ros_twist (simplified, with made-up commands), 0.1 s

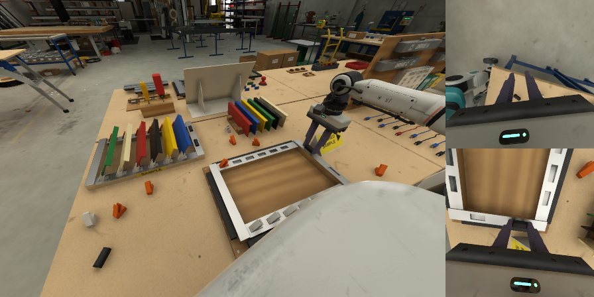R 308 -611 64, 0 0 -100, 97 -23 0, 41. L 391 350 168, 0 0 -100, 97 22 0, 29. Base. Head -34 43. Camera 138 -47 482, 60 -41 -68, -57 -82 0

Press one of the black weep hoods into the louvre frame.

right_twist: {linear: {x: -0.001, y: -0.003, z: -0.026}, angular: {x: 0.00, y: 0.00, z: 0.00}}
right_gripper: {position: 0.001}
left_twist: {linear: {x: 0.000, y: 0.000, z: 0.000}, angular: {x: 0.00, y: 0.00, z: 0.00}}
left_gripper: {position: 0.029}
cmd_vel: {linear: {x: 0.000, y: 0.000}, angular: {z: 0.00}}
head: {pan: 0.00, tilt: 0.00}
